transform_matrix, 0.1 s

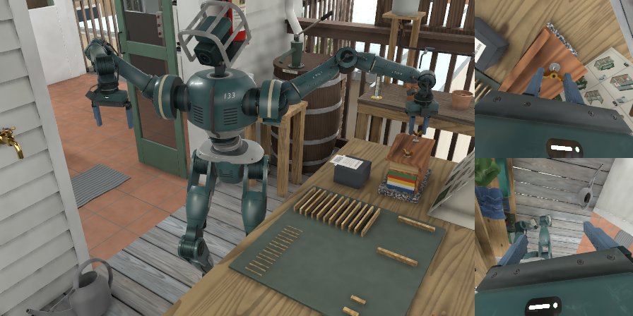R 350 -300 326, 0 0 -100, 0 -100 0, 110. L -44 774 202, 0 1 -100, -20 98 1, 39. Base. Camera 1591 449 920, -85 -21 -47, -23 97 -3
right matrix: 1.000 0.000 0.000 0.350 0.000 -1.000 0.001 -0.300 0.000 -0.001 -1.000 0.326; gripper: 0.110
left matrix: -0.980 -0.199 0.004 -0.044 -0.199 0.980 0.011 0.774 -0.006 0.010 -1.000 0.202; gripper: 0.039
base: 0.000 0.000 0.000

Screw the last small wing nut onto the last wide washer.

left matrix: -0.980 -0.199 0.004 -0.046 -0.199 0.980 0.011 0.774 -0.006 0.010 -1.000 0.197; gripper: 0.029
